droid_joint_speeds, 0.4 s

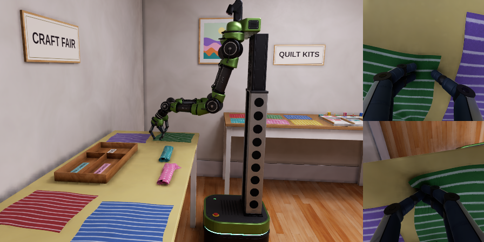R joints -16 9 83 -15 -56 -155, 570 -107 818, -2 0 -100, -100 8 2, 0, tips 0 -6 145, 12 4 147, -12 3 146. L joints -17 11 81 -12 -53 -161, 584 85 817, 0 0 -100, 100 -4 0, 29, tips 0 24 145, 12 -22 146, -12 -22 146. Torso joints 689. Base. Camera 251 2167 1326, 8 -98 -18, -100 -8 1

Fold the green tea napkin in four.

[0.00, 0.00, 0.00, 0.00, 0.00, 0.00, 1.00, 0.000, 0.000, 0.000, 0.000, 0.000, 0.000, 0.000, 0.000, 0.000, 0.00, 0.00, 0.00, 0.00, 0.00, 0.00, 0.87, 0.000, -0.012, 0.000, 0.000, 0.012, 0.000, 0.000, 0.012, 0.000, 0.000, 0.000, 0.000, 0.000]
